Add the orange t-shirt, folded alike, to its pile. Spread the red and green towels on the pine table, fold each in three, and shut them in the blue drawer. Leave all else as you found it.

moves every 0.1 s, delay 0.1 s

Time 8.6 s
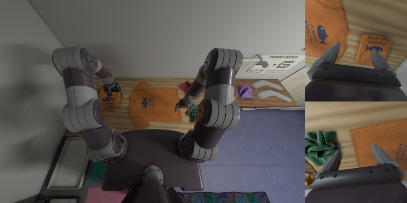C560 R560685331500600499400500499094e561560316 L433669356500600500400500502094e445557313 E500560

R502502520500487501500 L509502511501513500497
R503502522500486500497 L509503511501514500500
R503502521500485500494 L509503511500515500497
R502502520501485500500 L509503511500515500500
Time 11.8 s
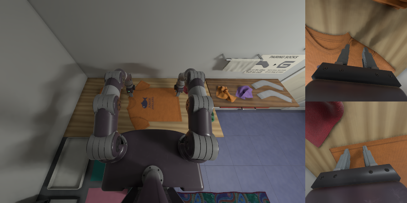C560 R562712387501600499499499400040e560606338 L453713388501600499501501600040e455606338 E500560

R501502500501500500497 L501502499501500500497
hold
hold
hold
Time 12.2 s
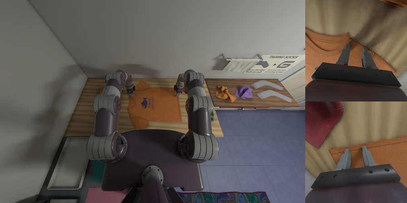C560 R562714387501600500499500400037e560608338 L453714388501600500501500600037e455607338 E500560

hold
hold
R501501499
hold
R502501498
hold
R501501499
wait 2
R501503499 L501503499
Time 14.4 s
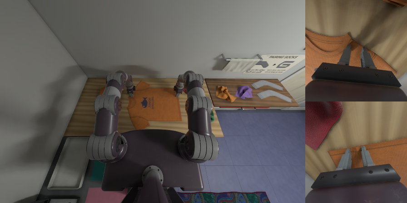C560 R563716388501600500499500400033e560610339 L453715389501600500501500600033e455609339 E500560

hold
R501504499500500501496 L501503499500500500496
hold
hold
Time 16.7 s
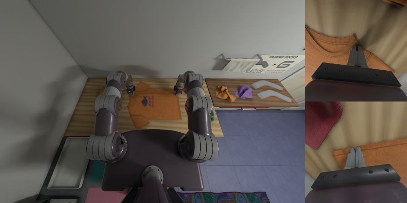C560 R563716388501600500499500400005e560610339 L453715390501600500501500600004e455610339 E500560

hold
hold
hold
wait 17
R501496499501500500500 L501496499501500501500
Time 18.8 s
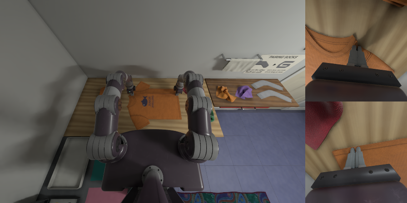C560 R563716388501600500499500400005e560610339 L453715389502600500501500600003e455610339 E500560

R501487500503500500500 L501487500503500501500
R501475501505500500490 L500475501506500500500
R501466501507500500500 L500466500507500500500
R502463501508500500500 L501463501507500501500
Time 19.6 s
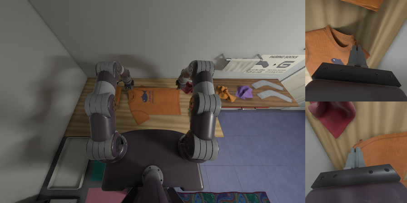C560 R563692390503598518500518402004e559586333 L453691391501598519501481598003e455585333 E500560

R501464505508500500500 L501464505508499501500
R502464505508500499500 L502464505508499500500
R502464506508500499500 L501464505508500500500
R502465507509500500500 L501464507510500501500
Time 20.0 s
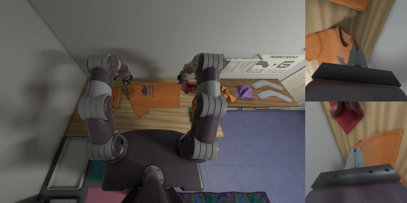C560 R563675393504595530500530405004e559573327 L452675394500595531500469595003e456573327 E500560

R502465508511500500500 L501465508511500501500
R503464510513500499500 L502464510513500501500
R503465512513500499500 L503465512514500500500
R505465514514500499500 L505465514514500500500
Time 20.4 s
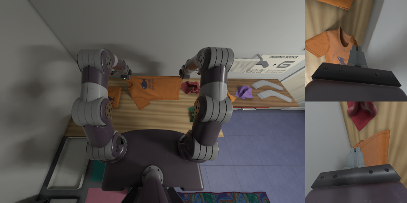C560 R563659397505589546500546411004e558563320 L452659398500588547501453588003e456563319 E500560

R506465515514500499500 L505465517514500501500
R507465517514500499500 L506465519514500501500
R509466518514499499500 L506465520513500500500
R510466520514499499500 L506465522514499501500
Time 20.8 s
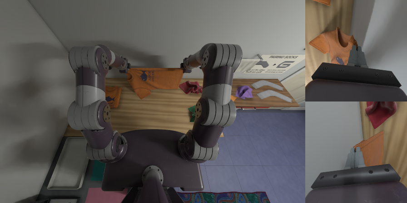C560 R563643405507577564501564423004e557556315 L453643406500576565501435576003e456557314 E500560

R509467520514499500500e499496497 L506465522514499501500e499505493
R509467521514499500500e498494498 L507465523514499501500e499513491
R509469520513499500500e499496500 L508467522513500501500e499517492
R509471519512500500500e498498501 L508470521512500501500e499518495
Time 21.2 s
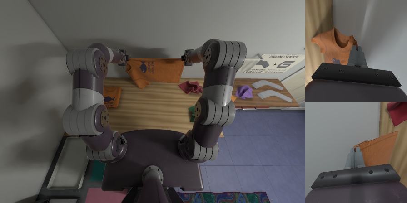C560 R563629415507562578503578437004e557553313 L452628416500562579501421562003e456557310 E500560

R508476516510500500500e497501500 L508475518510499501500
R506483511508499499500 L507482513507499500500
R506489507506499500500 L507487509505500500500
R506495502503500500500
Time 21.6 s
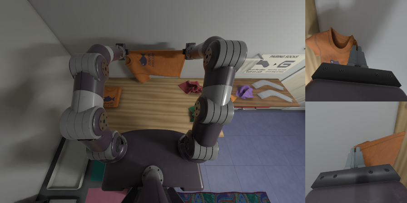C560 R563619421507552585504585448004e557553313 L452619422499551586501414551003e456560309 E500560

L507496501
hold
hold
hold
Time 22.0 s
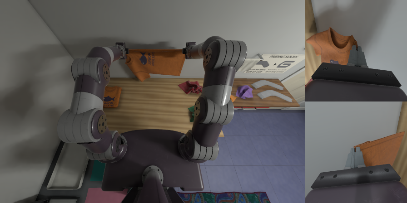C560 R563618422508550586504586449004e557553313 L452618423500550587501413550003e456562308 E500560

hold
hold
hold
hold
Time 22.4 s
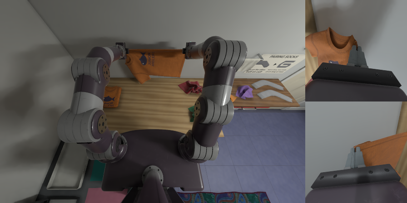C560 R563618422508550586504586449004e557553313 L452618423500550587501413550003e456563308 E500560

hold
hold
hold
L507498500
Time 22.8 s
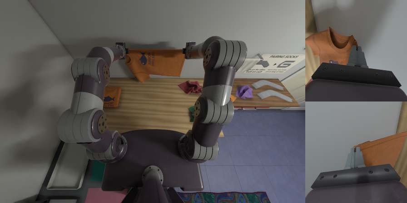C560 R563618422508550586504586449004e557553313 L452618423500550587501413550003e456562308 E500560

hold
hold
L507499500
hold
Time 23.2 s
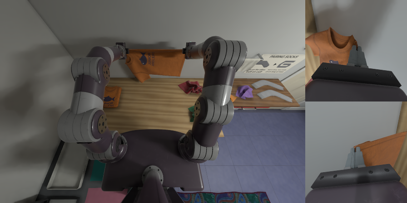C560 R563618422508550586504586449004e557553313 L453618423500550587501413550003e456562308 E500560

hold
hold
hold
hold
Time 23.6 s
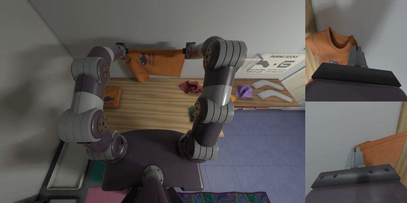C560 R563618422508550586504586449004e557553313 L453618423500550587501413550003e456562308 E500560

hold
hold
hold
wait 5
R506507498e496500500 L507505500e499515500
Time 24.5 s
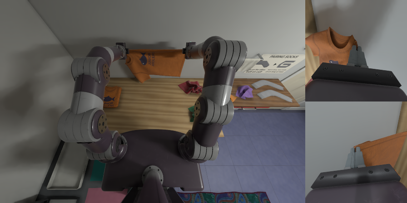C560 R563618422508550586504586449004e557553313 L453618423500550587501413550003e456562308 E500560

R505514498e496502502 L508512499e499520500
R504521497 L508520497e499514503
R503525493 L507524493
R503521484499500500500e496504504 L507520485499499500500e498503497
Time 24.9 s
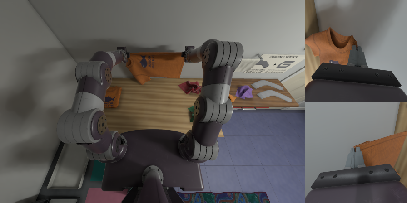C560 R563626421508550586504586449004e557555315 L453626422499550587501413550003e456567308 E500560

R503513475497500500500e496496490 L507512476497500500500e498492491
R503508470 L507507470497500501500e498490487
R503507469498500500500 L507507469498499501500
R503510471497500500500 L507509471497499500500
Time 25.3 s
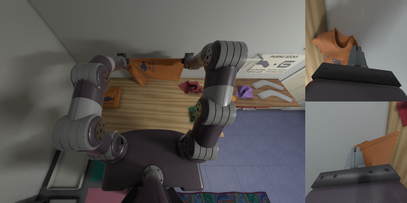C560 R563631411508553585504585447004e557553312 L452630412499553585501415553003e456564304 E500560

R503513473496500501500 L506512473496500500500
R502516475496500501500 L505515475497500501500
R502517475497500500500 L505517474497500501500
R503519476497500500500e495498496 L505518475496499500500e497495497
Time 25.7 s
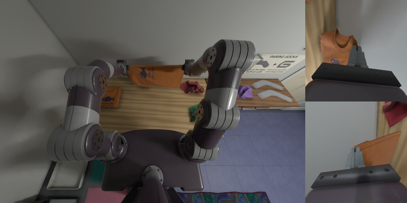C560 R563636399507557582503582442004e557550308 L452636400499556583501417556003e456562297 E500560

R503520477497500500500 L504519476497499500500
R503520478497500500500 L504520477497500501500
R502521478497501500500e495500498 L503521478497500501500e496499502
R502521478497501500500e495503502 L502521478497499500500
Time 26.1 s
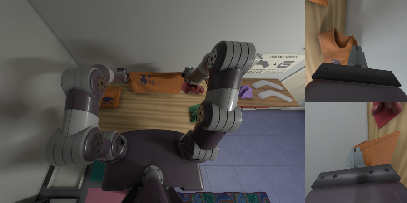C560 R563644389507561579504579439004e558550308 L452644390498560580501420560003e457560295 E500560

R502522478497500500500e496504503 L502521478497499500500
R502522478497500500500e496504504 L502520478496500501500e496501503
R502522477496500500500e495505504 L502521477496500501500e495501505
R502521478496500500500e495505504 L502521477496500500500e495503503
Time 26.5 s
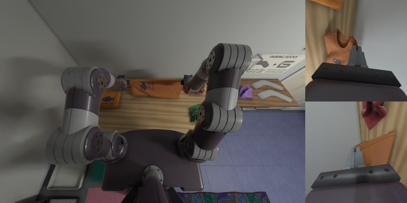C560 R563654380508565576503576435004e558553309 L452654381498564576501424565003e457560296 E500560

R502522478496500500500e495506505 L503521477496500500500e495505502
R502522478496501500500e495507506 L502521478496500500500
R502522478496501500500e495508507 L502521479496500500500
R502522478496500500500e495509508 L502522478496499500500
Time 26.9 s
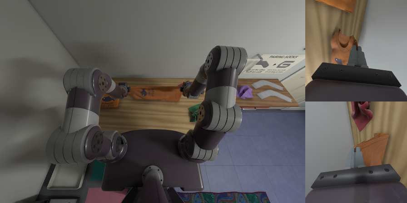C560 R563663370508569572503572430004e559556312 L452663371498569572501428569003e456562296 E500560

R502522478495500500500e495510508 L502521479496499501500
R502523479495500500500e494511508 L502522478495500501500
R502523479496500500500e494512509 L502521479496500500500
R502523479496500500500e494513511 L502522478496500500500
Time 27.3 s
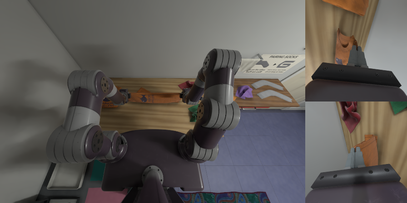C560 R563673361508574567503567426004e560561315 L452672362497573568501432574003e456565297 E500560

R501522479496501500500 L502522478496500500500
R501523478496501500500 L502522479496500500500
R502524478496500500500 L502522479496500500500
R502523480495500500500 L502522479495500500500
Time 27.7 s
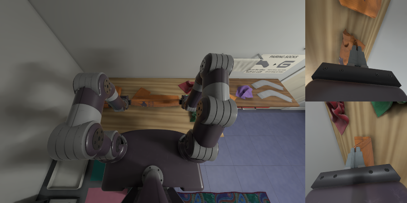C560 R563682352509578562503562422004e562568320 L452682353498577563501437577003e456569300 E500560

R502523480495500500500 L502523479495500500500
R502524479495500500500 L501523480495500500500
R502524480495501500500 L501523480495500501500
R501524480495501500500 L502523480495500501500
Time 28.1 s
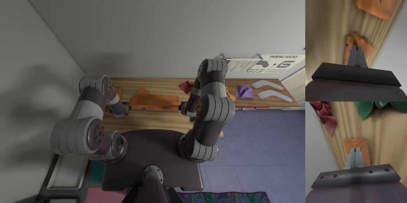C560 R563692343509582556502556417004e564577324 L452692344498582557501443582003e456575303 E500560

R501524480495500500500 L502523480495499500500
R502524480495500501500 L502523479494499500500
R502523479494500501500 L502522479495500500500
R502522478495500500500 L502521478495500500500
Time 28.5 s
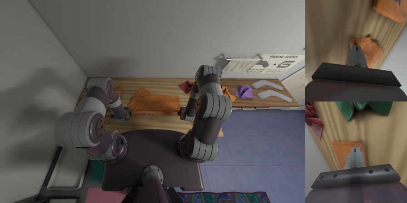C560 R563703334508586550502550413004e565587327 L452702336497586551501449586003e456582306 E500560

R501521477495500500500 L502519478495500500500e489517511
R502518479495501500500 L502517478495500500500e489516513
R502514482496501500500 L502514482496500500500
R502510486497500500500 L502509487497500500500
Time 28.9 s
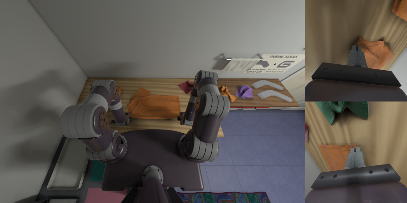C560 R563710325508590543501543410004e567596328 L452710326498590544501456590003e455589310 E500560

R502507490498500500500 L502506490498500500500
hold
hold
R501501499 L501501499
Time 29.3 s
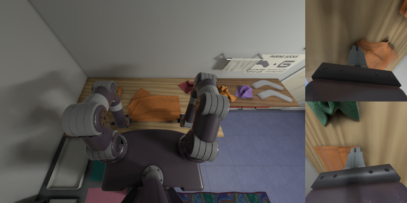C560 R563712322509591541501541409004e568599328 L452712323498591542501458591003e455592311 E500560

hold
R502501499500500500520 L502501499500500501521
hold
L502500500500500500500
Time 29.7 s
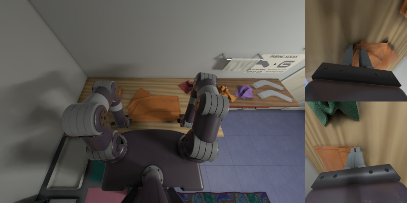C560 R563712322509591541501541409017e568599328 L452712323497591542501458591024e455592310 E500560

hold
hold
R501499499497500501500 L502497499497500500500
R501496498494500502500 L502493498493500500500
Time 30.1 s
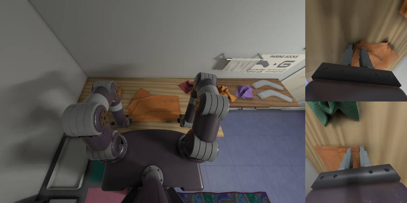C560 R563712322509591540501541409024e568599328 L452712323498591541501459591024e455592310 E500560

R502492498492500502500 L502488498489500499500
R502488498490500502500 L502483499487500499503
R501485498488500502500 L502479501486500499500
R501483500488500502503 L503476504485500498500
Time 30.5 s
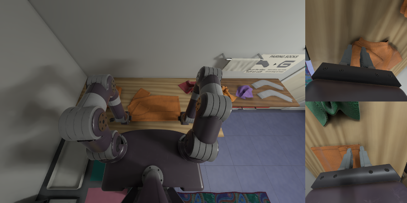C560 R563707322506596528500528404024e568589328 L452706323499597526501474597027e455582310 E500560

R501480504489500502500 L506474514487500498500
R500478507490500502500 L508475521491500499500
R501484508492500502500 L507483519494500500500
R501491507 L505493512496500501503
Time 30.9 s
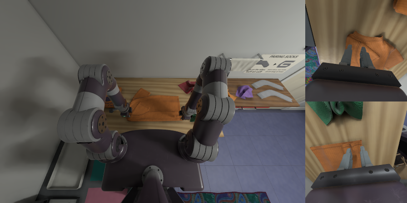C560 R562698324503599513500513401027e565574324 L454694330501600509500491600027e456570310 E500560

R501494507498500501500 L505497510498500501500
R501494506498500501500 L505496509498500500500
R502494505498500500500 L505495508498500500500
R502494506498500500500 L505497508498500500500
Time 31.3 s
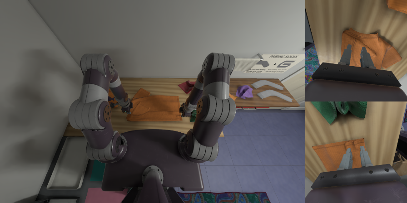C560 R562695327502600508499508400027e564569322 L456691335501600505500495600030e457566318 E500560

R501495505498500501500 L504500505
hold
L502502497500500500500
R501500501500500500503 L501502499
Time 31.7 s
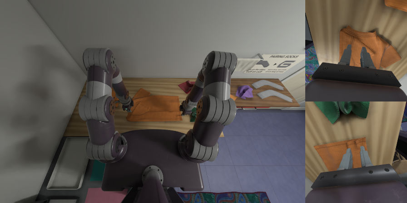C560 R562693328502600506499506400027e564567321 L457691337501600503500497600030e458564323 E500560

R501498505498500500500 L502503504499500501500
R502498508497500500500 L504501511
R501499508497500501500e492496510 L507499515499500500500e496502503
R499497509497500502500e493498507 L508500514499500498500e494504505
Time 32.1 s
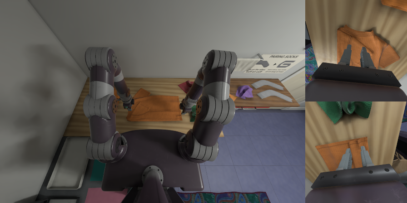C560 R563691332502600503499503400030e563566321 L457690341500600502500498600030e460564325 E500560

R501495512497500501500e492495506 L508500514499500499500e493503503
R502499517e492496503 L510499524e499507506
R502504523e491506507 L514501533e498505504
R502503533 L516503538500500500500e502516509
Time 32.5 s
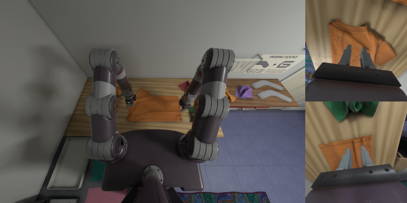C560 R563691339501600499499499400030e563566324 L461691350501600500500500600030e461567327 E500560

R502504534 L516503539e502518511
R501504533 L516503538e502519511
R501504532 L515503537e501522512
R502505531 L514504538e502525513
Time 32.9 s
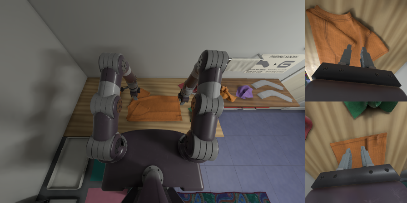C560 R562692353501600499499499400030e561570327 L468692367501600500500500600030e465574330 E500560

R502507531 L513506539
R501509532 L511508539
R501511530 L509511537
R501514524 L507515530
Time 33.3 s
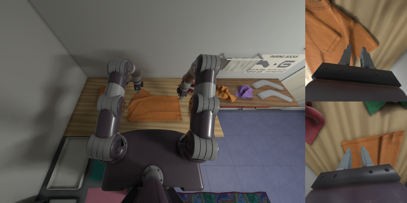C560 R562695368501600499499499400030e560577331 L473694385501600500500500600030e467585335 E500560

R501516517 L505517523
R501513510 L503515516
R502509506 L502511510
R502505502 L501506504
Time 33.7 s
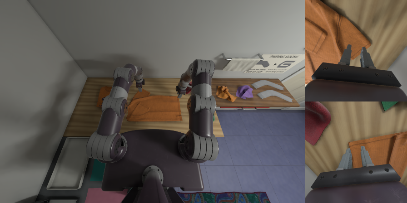C560 R563701375501600499499499400030e560586335 L475701394501600500500500600030e468600339 E500560

hold
R501501499
hold
hold
hold
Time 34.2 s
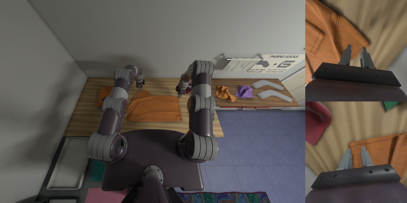C560 R563702375501600499499499400030e560587335 L475701395501600500500500600030e468602339 E500560

hold
R501500500
hold
L501500499
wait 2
R500504501 L501504500
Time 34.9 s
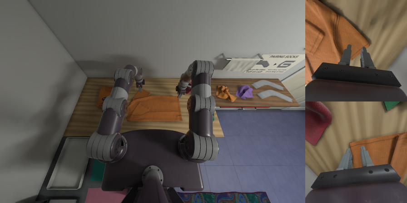C560 R563701375501600499499499400030e560587335 L475701395501600500500500600030e468602339 E500560

R499509504500500501503 L502508502500500500503
R498514506 L502512505
R498516507500500500503 L502516506
R498519506 L501518504
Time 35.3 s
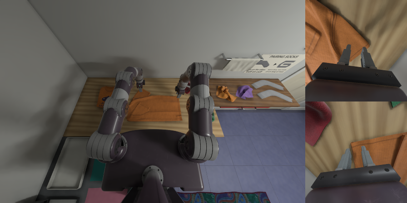C560 R562706378501600499499499400034e560591337 L475705397501600500500500600033e468607340 E500560

R499519504 L501517503
R500518502 L501516502
R501515501 L501513500
R501511500 L501510499
